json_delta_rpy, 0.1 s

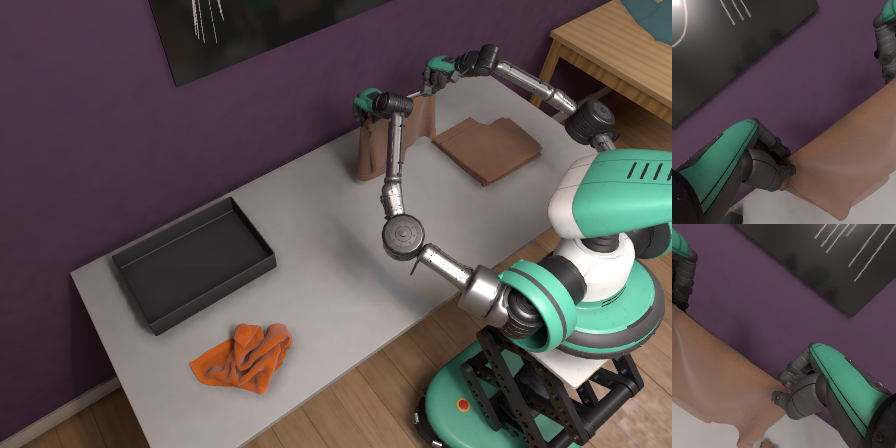R 724 -107 322, 24 11 -96, 96 10 25, 4, tips 16 31 124, 22 50 126, 5 50 127, -13 47 122, -27 88 110. L 728 101 318, 23 -10 -97, -96 12 -25, 0, tips 16 -35 125, 22 -51 126, 2 -49 126, -13 -48 122, -28 -49 109. Base. Camera -107 822 1279, 49 -35 -80, -58 -81 0

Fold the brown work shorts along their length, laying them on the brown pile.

{"right": {"position": {"x": 2.4, "y": -0.2, "z": -0.3}, "rotation": {"roll": -0.1, "pitch": -0.2, "yaw": 0.0}, "grip": 0.00}, "left": {"position": {"x": 2.8, "y": -0.5, "z": -0.2}, "rotation": {"roll": 0.0, "pitch": -0.2, "yaw": -0.3}}}
